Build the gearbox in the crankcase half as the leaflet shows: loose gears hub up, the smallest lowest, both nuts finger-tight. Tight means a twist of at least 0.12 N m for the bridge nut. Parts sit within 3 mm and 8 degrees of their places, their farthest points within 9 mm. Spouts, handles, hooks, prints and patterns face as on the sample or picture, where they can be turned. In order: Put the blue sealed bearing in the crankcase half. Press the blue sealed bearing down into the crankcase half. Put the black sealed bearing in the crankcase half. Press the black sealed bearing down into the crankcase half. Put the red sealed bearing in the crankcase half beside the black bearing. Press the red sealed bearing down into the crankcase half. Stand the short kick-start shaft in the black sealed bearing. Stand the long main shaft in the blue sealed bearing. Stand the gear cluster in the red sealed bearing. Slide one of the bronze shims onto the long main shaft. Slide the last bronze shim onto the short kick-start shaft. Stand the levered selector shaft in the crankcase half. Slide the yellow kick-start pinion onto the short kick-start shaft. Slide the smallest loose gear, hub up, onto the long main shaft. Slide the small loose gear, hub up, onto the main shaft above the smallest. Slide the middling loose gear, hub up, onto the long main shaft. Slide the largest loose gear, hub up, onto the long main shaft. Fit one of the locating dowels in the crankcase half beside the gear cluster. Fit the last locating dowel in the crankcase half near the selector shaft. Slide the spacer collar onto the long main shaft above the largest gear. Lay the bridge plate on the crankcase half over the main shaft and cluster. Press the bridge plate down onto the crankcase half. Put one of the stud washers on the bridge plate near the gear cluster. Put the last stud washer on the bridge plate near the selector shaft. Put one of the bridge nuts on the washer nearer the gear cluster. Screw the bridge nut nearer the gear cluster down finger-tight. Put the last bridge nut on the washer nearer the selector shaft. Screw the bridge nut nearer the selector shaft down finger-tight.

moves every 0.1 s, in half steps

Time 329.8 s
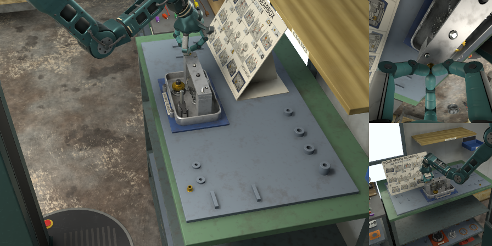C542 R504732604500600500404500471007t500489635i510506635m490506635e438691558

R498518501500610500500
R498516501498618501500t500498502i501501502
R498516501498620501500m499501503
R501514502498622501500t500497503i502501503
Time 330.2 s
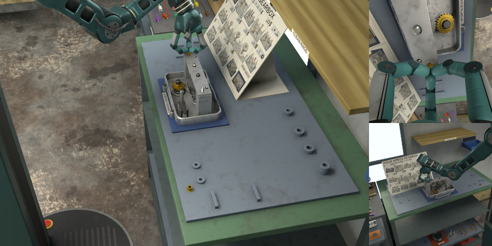C542 R504733604501600501421500561005t500489634i509505634m491505635e442684567

R501508502498622501500t500497504
R501502502497604502500i502501504m497502504
R500496500497522502500t500497505i503502504
R499492498497434500500
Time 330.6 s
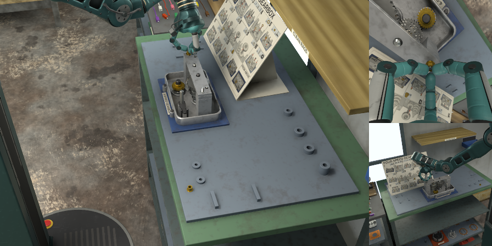C542 R504732605500600501457499590008t500488637i511506637m489506638e450675574

R496494495497392500500m500500499
R495496494497384500500t500498501i501500500
R498498494499382498500i499499498
R502500496499382498500t500501498
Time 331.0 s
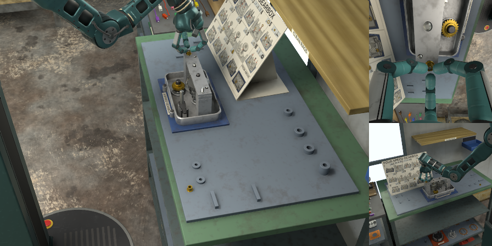C542 R504731604500600500401500517011t500485639i512507637m489506637e441687565

R503500498500384500500t500502498
R502500499500392500500t500502498
R500500497500432497500
hold
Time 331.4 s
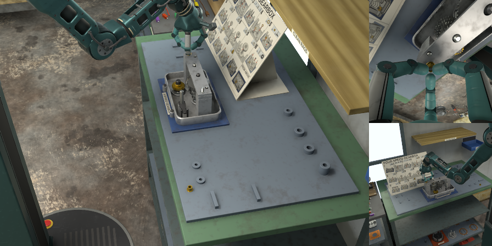C542 R504731604501600500410501456009t500487637i511506637m489506637e438691557

R499500498500496500500
R500500500
hold
R500502500
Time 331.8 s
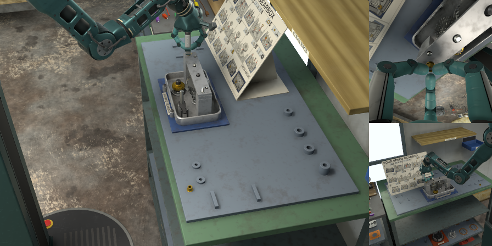C542 R504731604501600500411501455009t500487637i511506637m489506637e438691557

R500508500
R498516501500508500500
R497518500501550502500
R497518500501594502500
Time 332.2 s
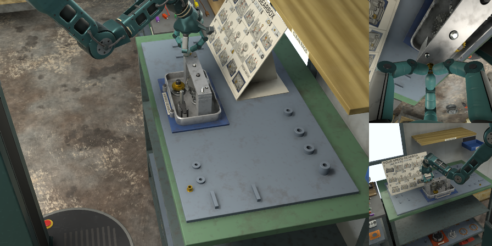C542 R504733604500600501402501479008t500487637i511506637m490505634e438691558

R498518501498614501500
R501514502498618501500
R501514502498620501500t500501500m497502505
R501512502498620501500
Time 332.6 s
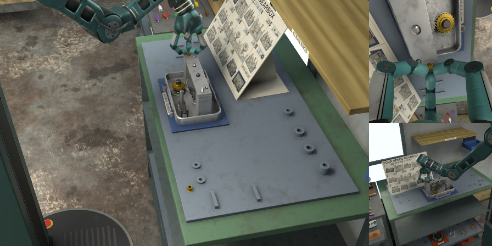C542 R504733605501600501415500553007t500487636i511507637m492505633e443684567

R501506502498620501500m496502506
R503498500498604501500i499499500m495503507
R500494500498520501500
R500490500498432501500t500501500m494503506
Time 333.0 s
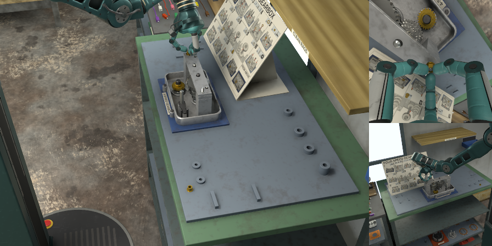C542 R504732605500600501450500587010t500487637i512507637m488507639e449675574

R497492500498392501500i498499499m499500500
R498492497499382498500m502499497
R498498497499382498500
R500502497500384500500i500500499
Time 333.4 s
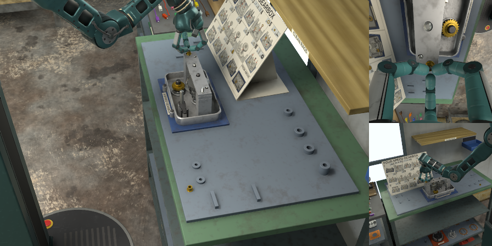C542 R504731605500600500401500517008t500488637i510506636m489507637e440687565

R500508497498382501500i501500500
R502514499500398500500
R502516499502482499500
R499518498500570500500t500499501
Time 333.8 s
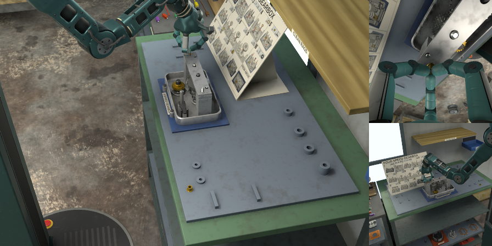C542 R504733605501600500404501471007t500489635i510506635m489507637e438691558

R497518500498610501500t500498502
R498518501500620503500t500497503
R498516501500622503500i502501503
R498514501498620501500t500496504i502501504
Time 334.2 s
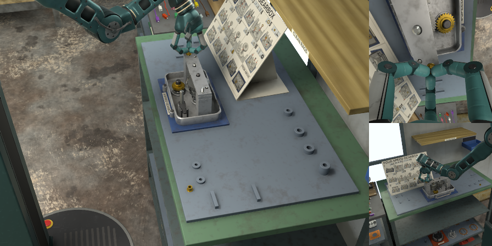C542 R504733604500600501415499552006t500490634i509505634m489506637e443684567

R500508503498622501500
R500502503496604501500t500495505i503502505
R500496500496522501500t500496505
R499492498498434501500
